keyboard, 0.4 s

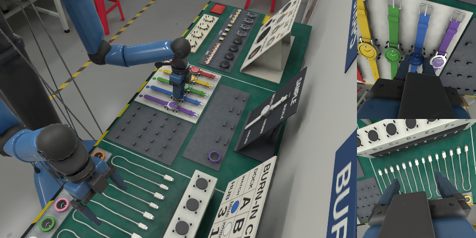R -160 667 267, 33 92 -19, -50 0 -87, 94. L 22 820 813, 0 100 0, -42 0 -91, 36. Camera 858, 2 78 63, 100 -2 0

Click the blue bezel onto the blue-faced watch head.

L> f6 w1 x1
